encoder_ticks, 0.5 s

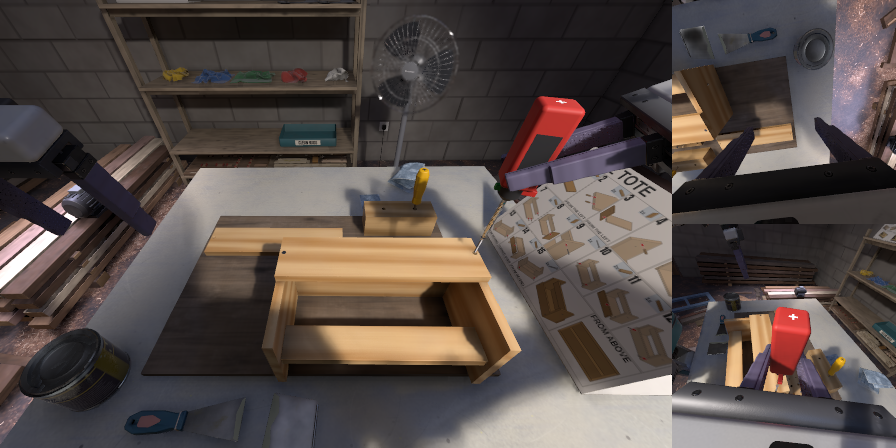R joints 105 82 -86 105 -43 67 -48, 456 -243 348, 29 78 -55, 94 -35 1, 42. L joints 138 71 -112 119 -77 93 46, 412 325 289, 26 0 -97, 1 100 0, 112. Torso joints 316. Base. Head 0 43. Camera 153 0 530, 73 0 -68, 0 -100 0
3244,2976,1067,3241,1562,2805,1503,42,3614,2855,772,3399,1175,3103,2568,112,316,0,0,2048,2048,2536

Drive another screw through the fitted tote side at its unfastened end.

3228,2984,1061,3252,1561,2789,1489,32,3614,2855,772,3400,1175,3103,2568,112,316,0,0,2048,2049,2536
